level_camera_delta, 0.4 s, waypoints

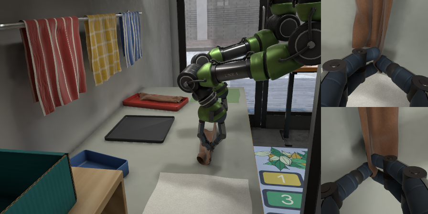R 198 438 1092, -8 100 2, -97 -8 23, 0, tips 0 -10 146, 12 2 148, -12 2 147. L 137 437 845, -7 100 3, 97 8 -23, 0, tips 0 10 146, 12 -2 147, -12 -1 147. Base. Camera 515, -2 33 94, 100 6 0

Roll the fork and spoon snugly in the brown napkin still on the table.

R477492507500500501501t500515493i500488494m500488494 L477493504499500501501t500485493i500511495m500511495 B500500500
